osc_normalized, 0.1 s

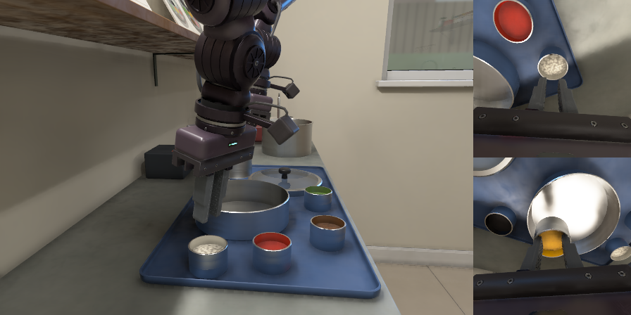R 506 -37 127, 18 11 -98, -51 86 0, 29. L 523 183 98, 18 -10 -98, 49 87 0, 17. Base. Camera 423 607 280, 13 -96 -24, -99 -13 -1

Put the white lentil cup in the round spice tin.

[-0.021, 0.069, -0.023, 0.000, 0.000, 0.000, 0.41, 0.000, 0.000, 0.000, 0.000, 0.000, 0.000, 0.69, 0.000, 0.000, 0.000]
